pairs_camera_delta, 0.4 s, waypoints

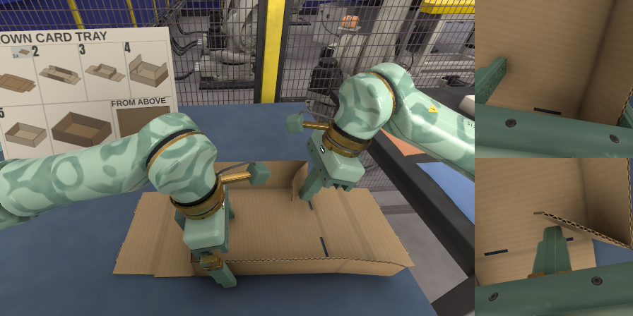R 134 69 455, -27 74 62, -4 -65 76, 0. L -16 146 398, 26 72 64, 3 66 -75, 110. Base. Head -3 40. Camera 383, 0 -77 -64

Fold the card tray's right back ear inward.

R: position x=+60 y=+13 z=-15 rotation rx=-0.3 ry=+0.0 rz=-0.1 grip=+1 | L: position x=+0 y=+3 z=+1 rotation rx=-0.7 ry=+0.0 rz=+0.1 | base forward=+0 left=+1 turn_left=+0.0
